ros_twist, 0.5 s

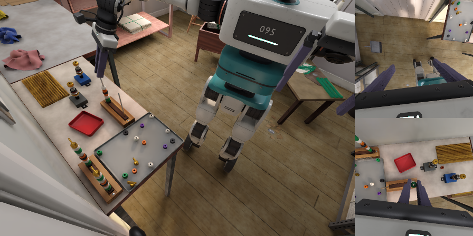R 443 -510 202, 32 -18 -93, -49 -87 0, 18. L 380 159 394, 0 0 -100, 0 -100 0, 128. Base. Camera 802 9 667, -56 -25 -79, -49 87 8

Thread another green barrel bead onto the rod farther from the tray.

right_twist: {linear: {x: 0.005, y: -0.002, z: -0.050}, angular: {x: 0.00, y: -0.01, z: 0.00}}
right_gripper: {position: 0.015}
left_twist: {linear: {x: 0.000, y: 0.000, z: 0.000}, angular: {x: 0.00, y: 0.00, z: 0.00}}
left_gripper: {position: 0.128}
cmd_vel: {linear: {x: 0.000, y: 0.000}, angular: {z: 0.000}}
